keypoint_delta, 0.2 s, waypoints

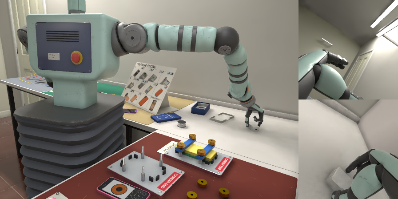R 492 362 920, 1 100 0, 99 -1 10, 28, tips 13 11 105, 13 67 105, 5 36 63. L -451 -98 1412, 8 -11 99, 90 44 -3, 81, tips 13 10 103, 18 -89 104, 3 -89 105. Base. Camera 386, 1 27 96, 100 -2 0

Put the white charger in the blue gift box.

R500500500506500500494500499t500504500i500495500m500500500 L500500500 B500500500
